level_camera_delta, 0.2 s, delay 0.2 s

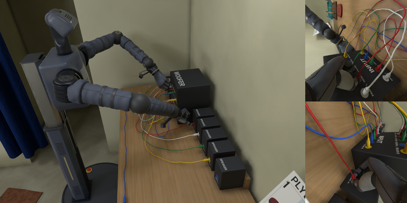R 168 867 1108, 72 70 -3, -15 20 97, 0, tips 15 37 124, 17 58 126, 6 45 63, -10 43 55, -22 42 50. L 55 738 1331, 67 72 19, -7 -20 98, 0, tips 16 -37 124, 16 -58 125, 6 -45 63, -10 -43 56, -22 -42 51. Base. Camera 915, -4 53 85, 100 7 0

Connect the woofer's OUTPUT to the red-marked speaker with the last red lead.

R516500498499498500500t505537480i507463479m500500500r500500500l500500500 L516500505500503499500t504465482i506533482m500500500r500500500l500500500 B500500500
